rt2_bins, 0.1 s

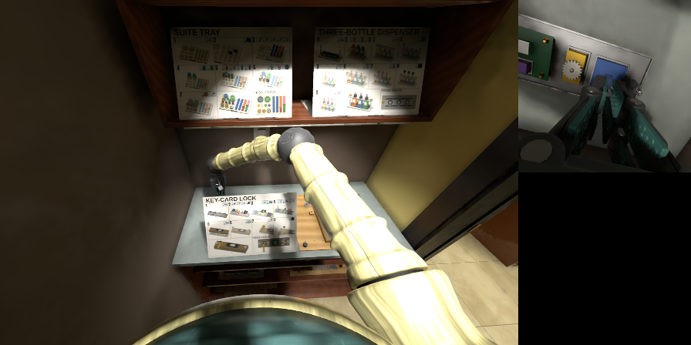R 836 188 74, 1 0 -100, -1 100 0, 7. Base. Camera 135 -4 843, 76 -3 -65, -5 -100 0

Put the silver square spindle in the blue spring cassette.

0 128 128 128 128 128 128 204 128 128 128
